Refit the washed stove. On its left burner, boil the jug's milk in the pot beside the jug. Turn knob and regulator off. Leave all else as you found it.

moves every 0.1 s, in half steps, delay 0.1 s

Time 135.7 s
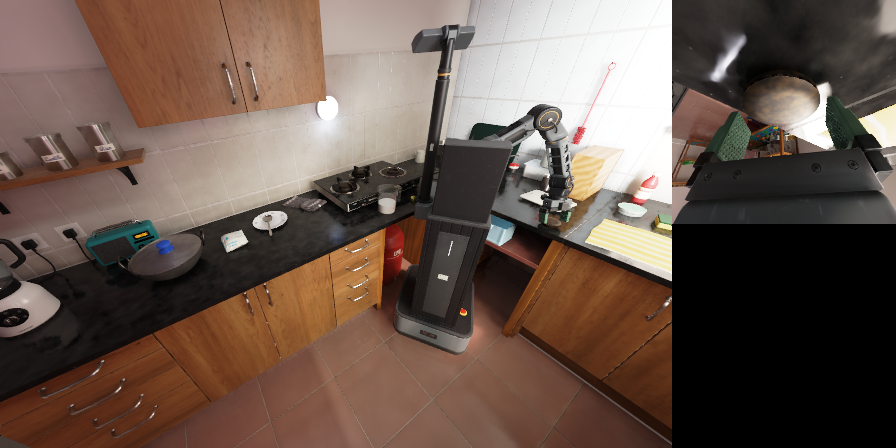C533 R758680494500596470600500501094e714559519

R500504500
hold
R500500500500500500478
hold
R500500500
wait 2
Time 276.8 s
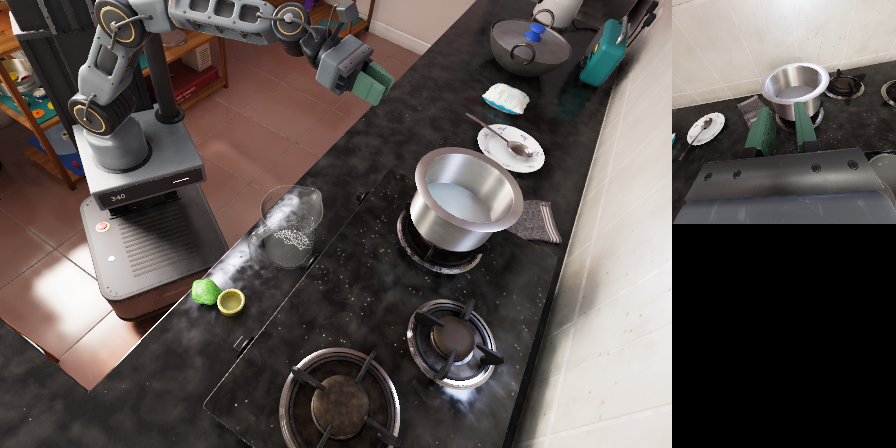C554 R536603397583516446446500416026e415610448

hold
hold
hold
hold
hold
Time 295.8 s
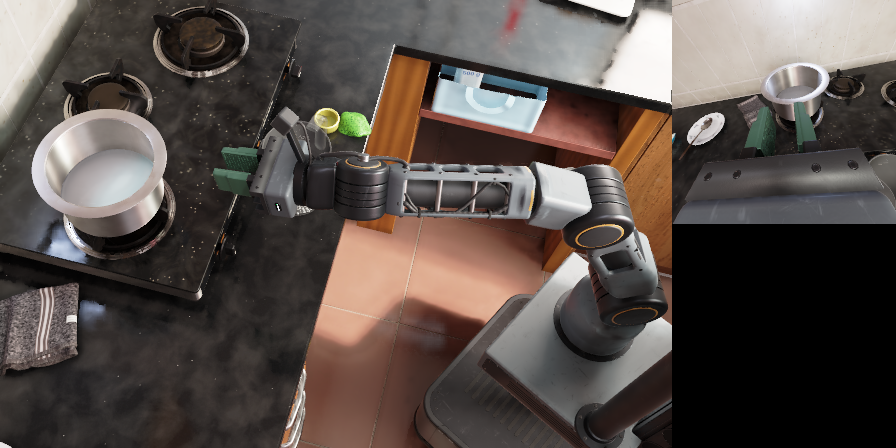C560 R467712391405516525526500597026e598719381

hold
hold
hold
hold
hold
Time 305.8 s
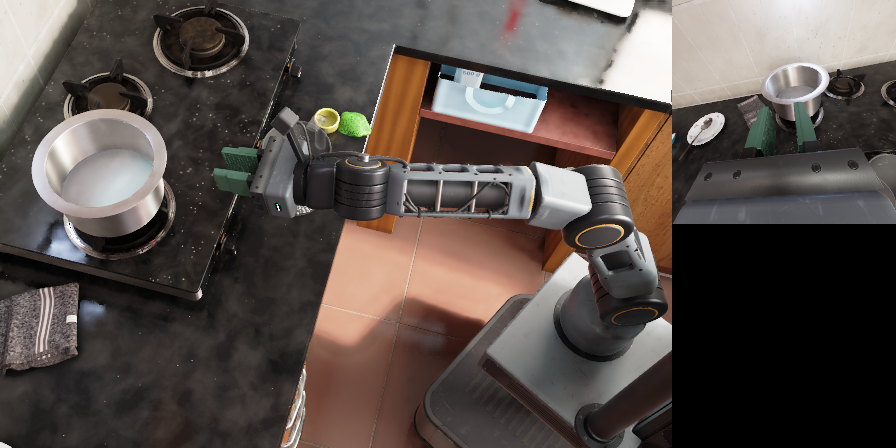C560 R467712391405516525526500597026e598719381

hold
hold
hold
hold
hold
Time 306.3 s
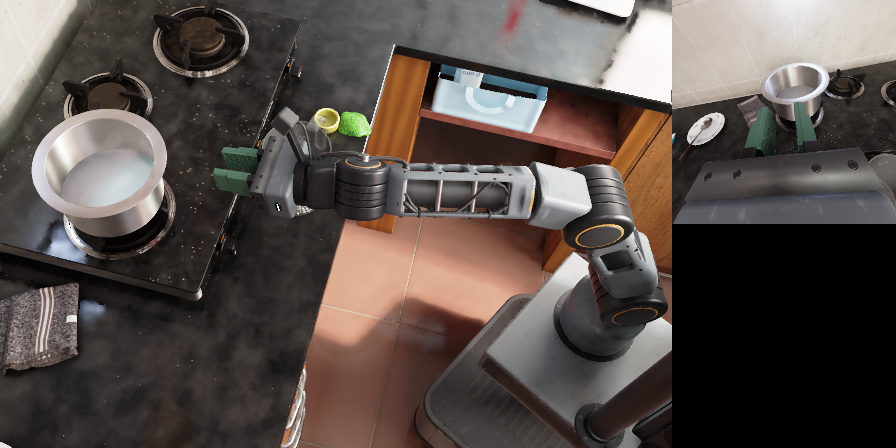C560 R467712391405516525526500597026e598719381

hold
hold
hold
hold
hold
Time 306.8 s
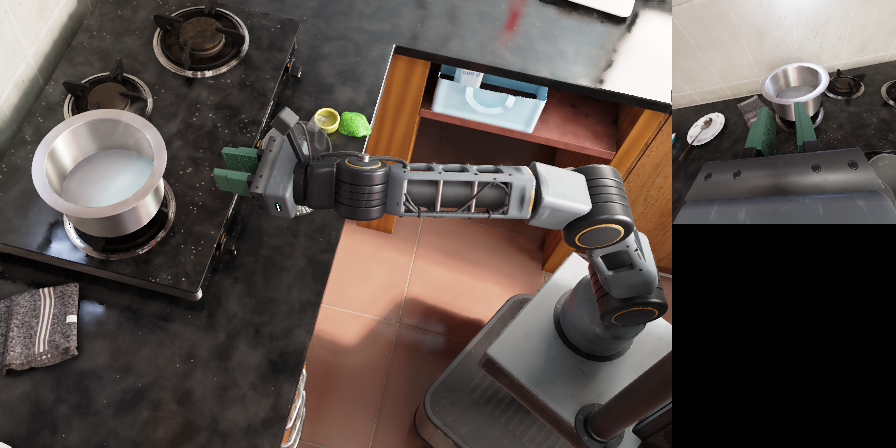C560 R467712391405516525526500597026e598719381

hold
hold
hold
hold
hold
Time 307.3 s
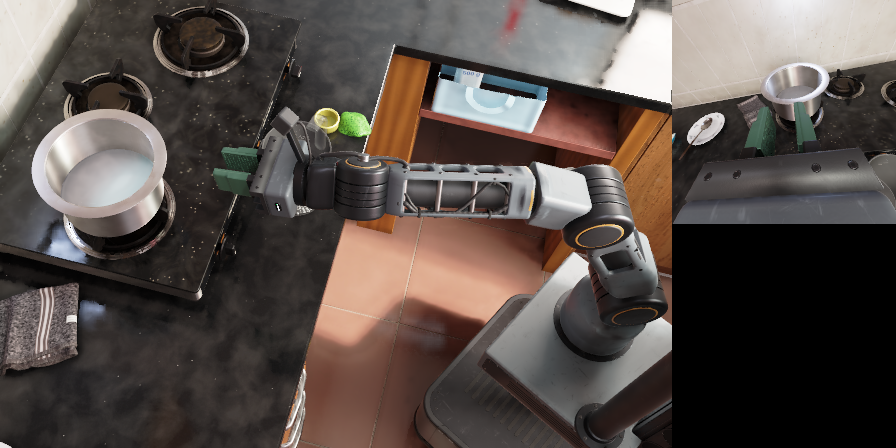C560 R467712391405516525526500597026e598719381

hold
hold
hold
hold
hold
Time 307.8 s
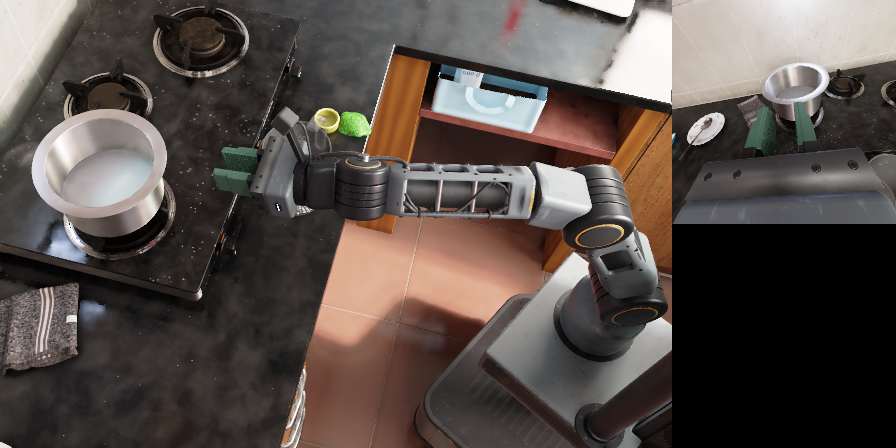C560 R467712391405516525526500597026e598719381

hold
hold
hold
hold
hold
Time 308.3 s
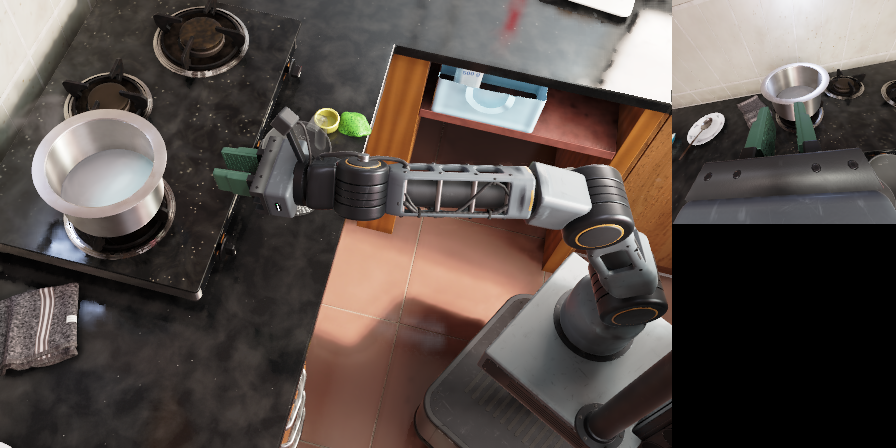C560 R467712391405516525526500597026e598719381

hold
hold
hold
hold
hold
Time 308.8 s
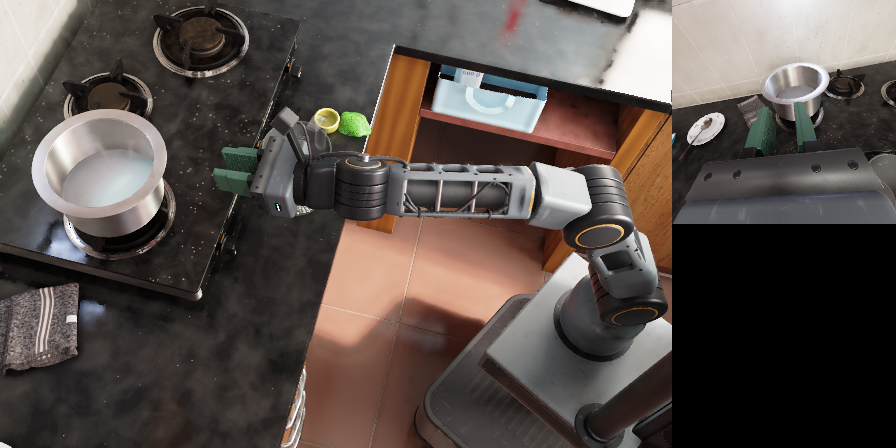C560 R467712391405516525526500597026e598719381

hold
hold
hold
hold
hold
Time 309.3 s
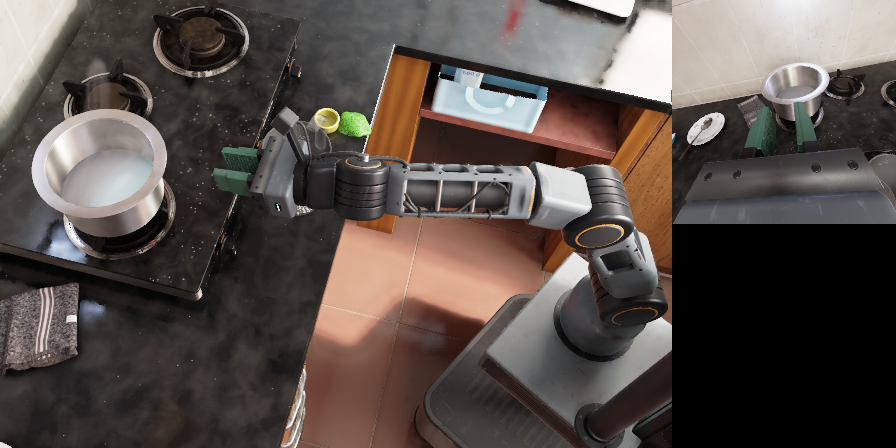C560 R467712391405516525526500597026e598719381

hold
hold
hold
hold
hold
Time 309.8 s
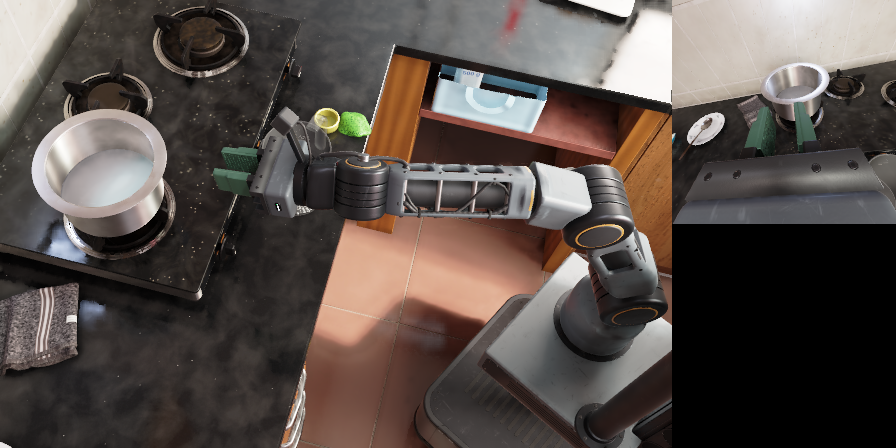C560 R467712391405516525526500597026e598719381

hold
hold
hold
hold
hold
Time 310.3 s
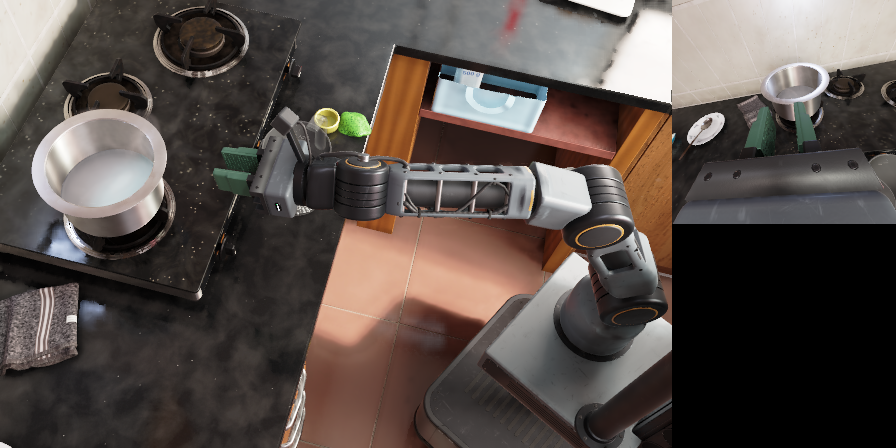C560 R467712391405516525526500597026e598719381

hold
hold
hold
hold
hold
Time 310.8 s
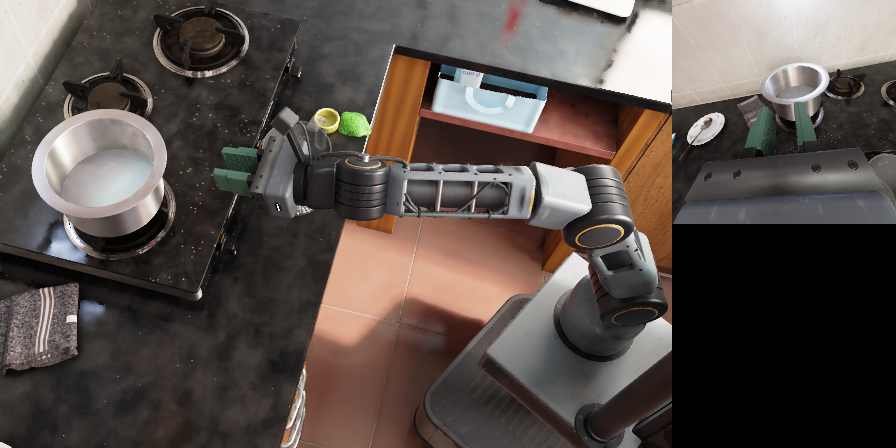C560 R467712391405516525526500597026e598719381

hold
hold
hold
hold
hold
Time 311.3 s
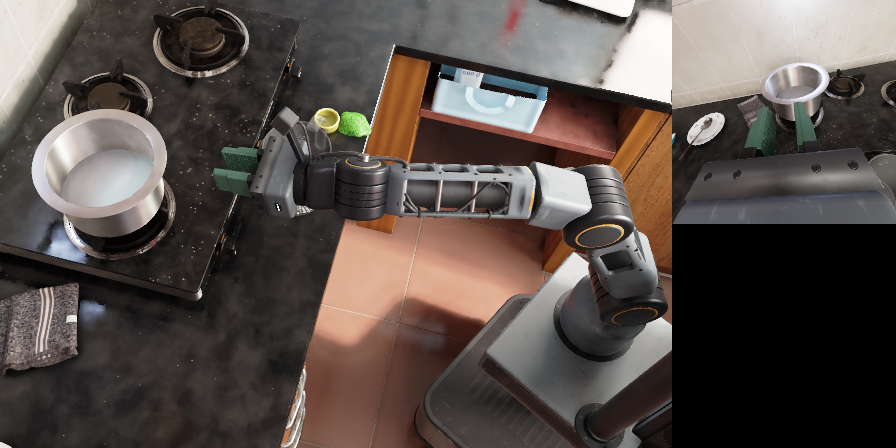C560 R467712391405516525526500597026e598719381

hold
hold
hold
hold
hold
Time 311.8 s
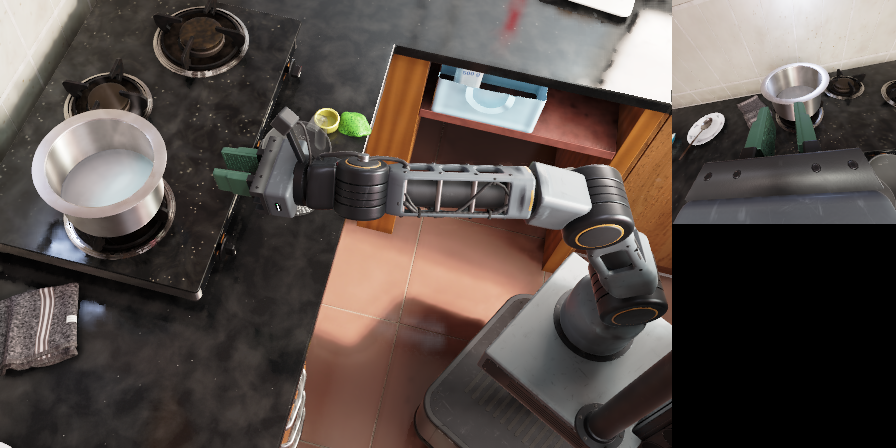C560 R467712391405516525526500597026e598719381

hold
hold
hold
hold
hold
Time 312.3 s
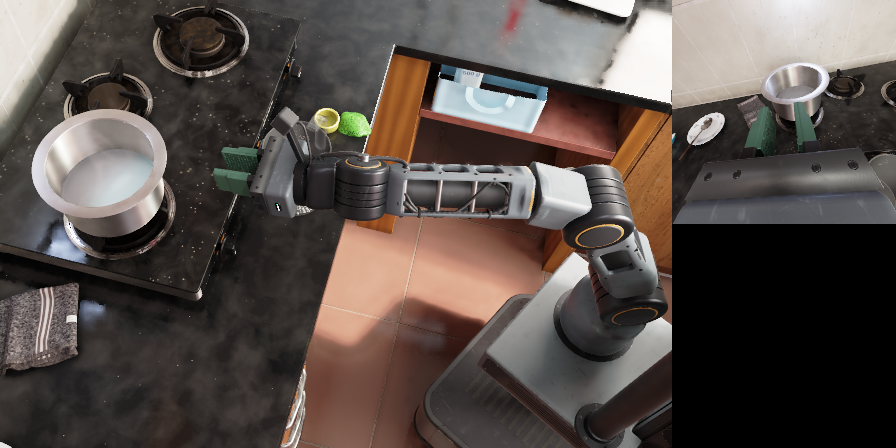C560 R467712391405516525526500597026e598719381

hold
hold
hold
hold
hold
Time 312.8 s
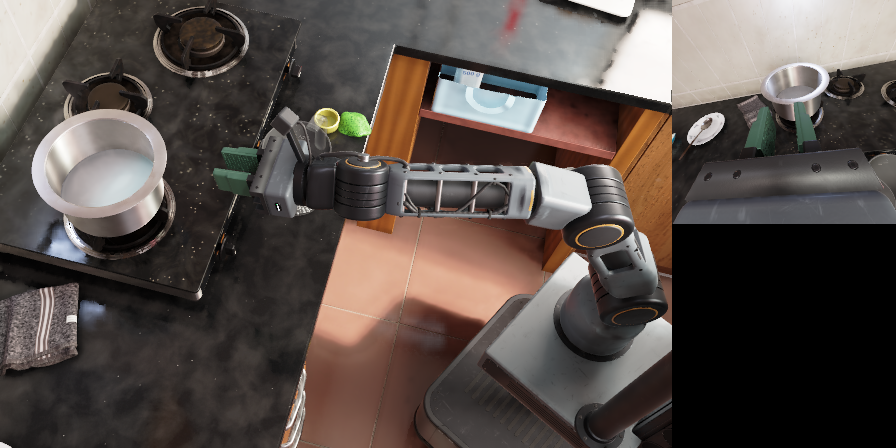C560 R467712391405516525526500597026e598719381

hold
hold
hold
hold
hold
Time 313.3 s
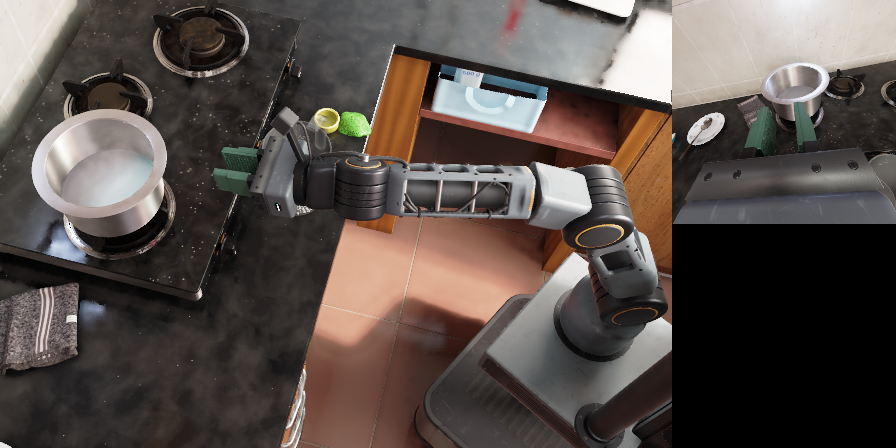C560 R467712391405516525526500597026e598719381

hold
hold
hold
hold
hold
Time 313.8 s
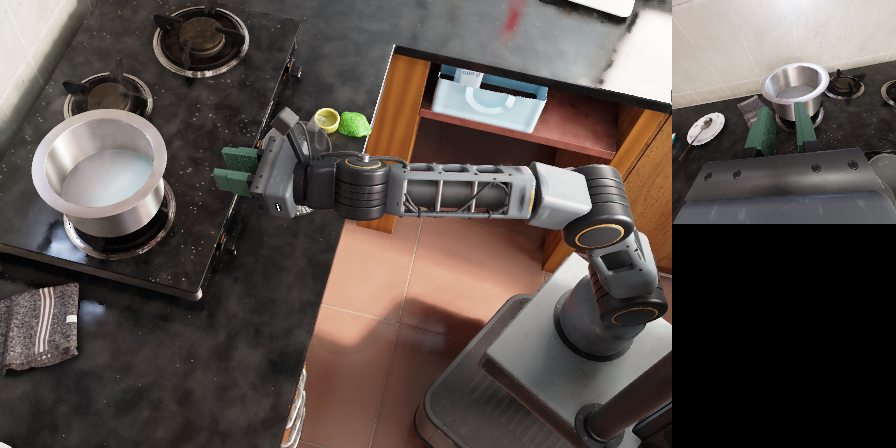C560 R467712391405516525526500597026e598719381

hold
hold
hold
hold
hold
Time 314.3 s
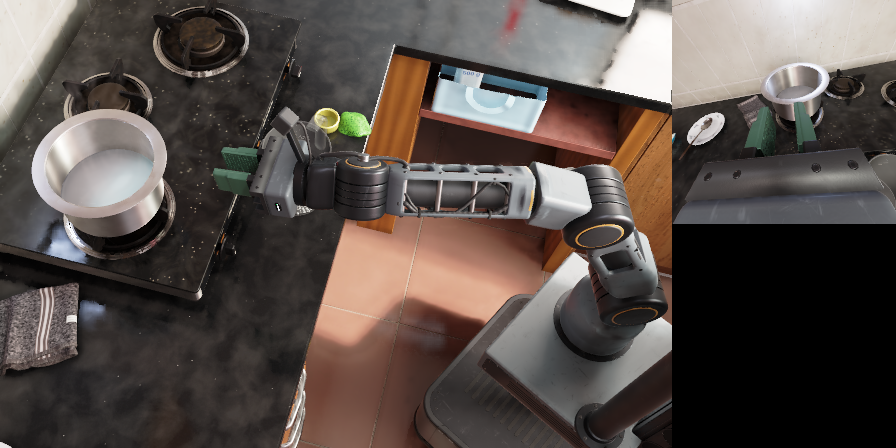C560 R467712391405516525526500597026e598719381

hold
hold
hold
hold
hold
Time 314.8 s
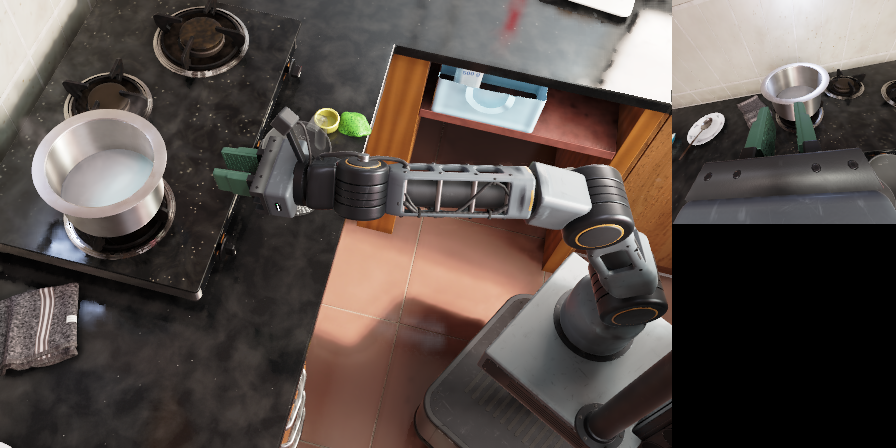C560 R467712391405516525526500597026e598719381

hold
hold
hold
hold
hold
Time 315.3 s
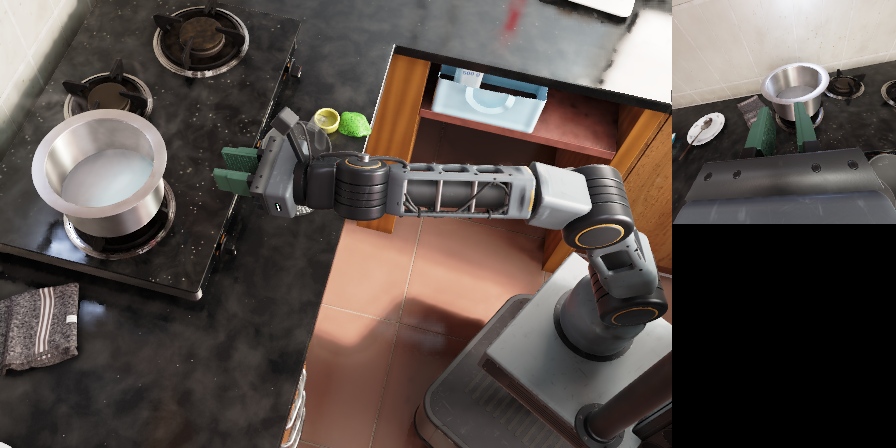C560 R467712391405516525526500597026e598719381

hold
hold
hold
hold
hold
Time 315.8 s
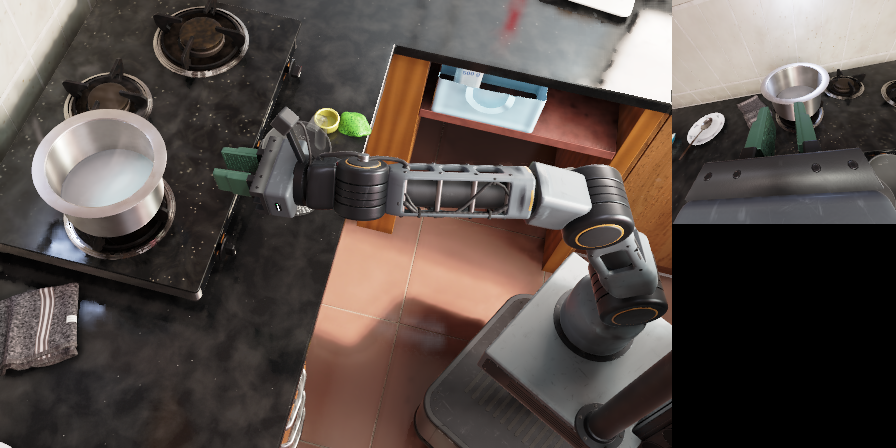C560 R467712391405516525526500597026e598719381

hold
hold
hold
hold
hold
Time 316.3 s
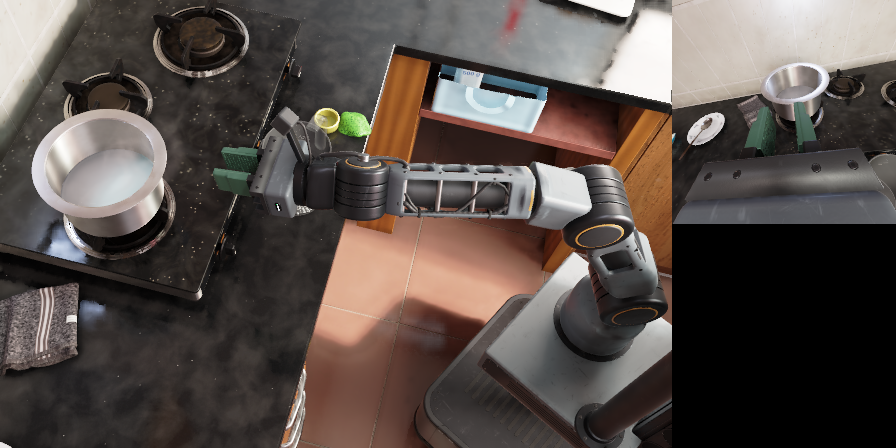C560 R467712391405516525526500597026e598719381

hold
hold
hold
hold
hold
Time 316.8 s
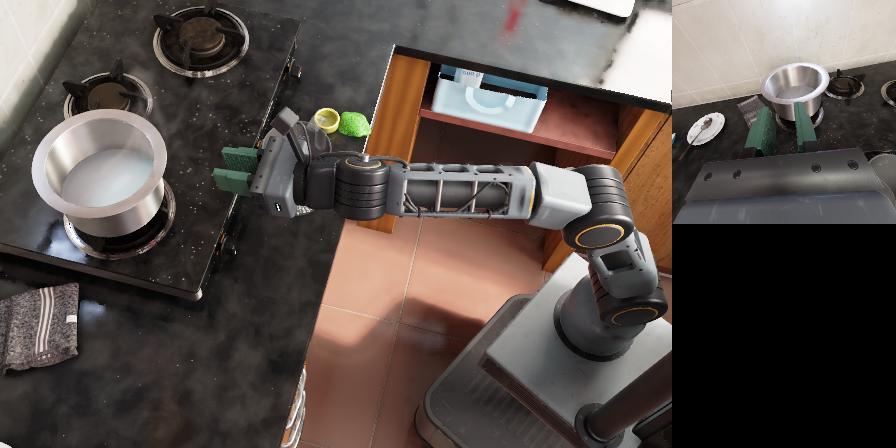C560 R467712391405516525526500597026e598719381

hold
hold
hold
hold
hold
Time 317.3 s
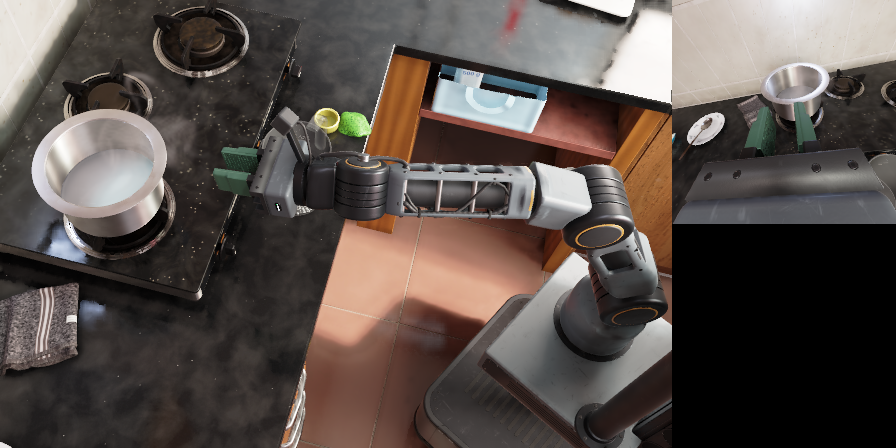C560 R467712391405516525526500597026e598719381

hold
hold
hold
hold
hold
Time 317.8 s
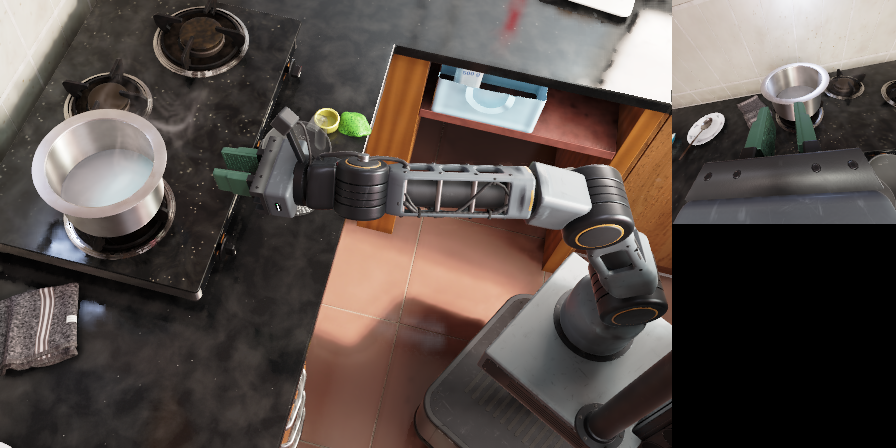C560 R467712391405516525526500597026e598719381

hold
hold
hold
hold
hold
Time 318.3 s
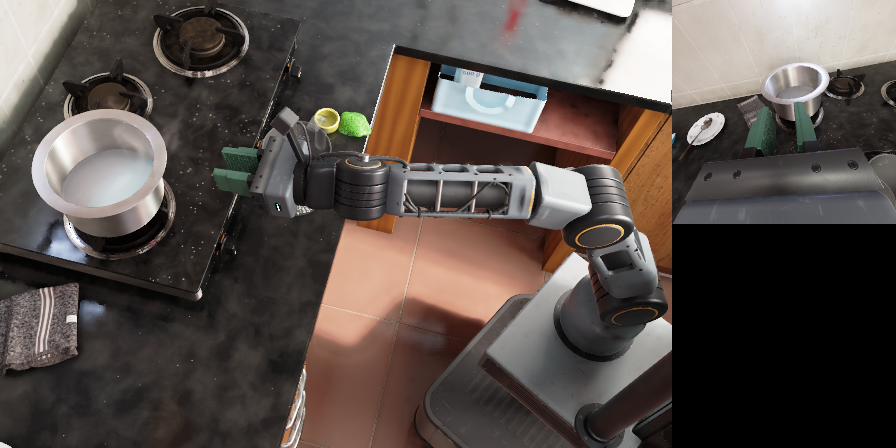C560 R467712391405516525526500597026e598719381

hold
hold
hold
hold
hold
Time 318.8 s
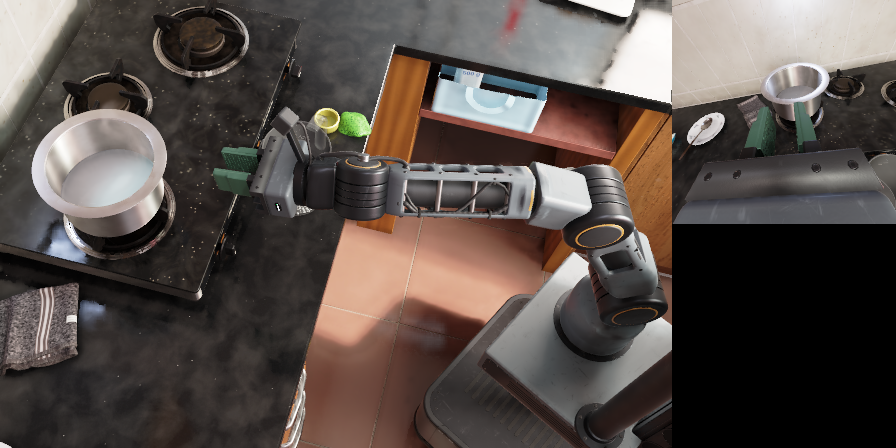C560 R467712391405516525526500597026e598719381

hold
hold
hold
hold
hold
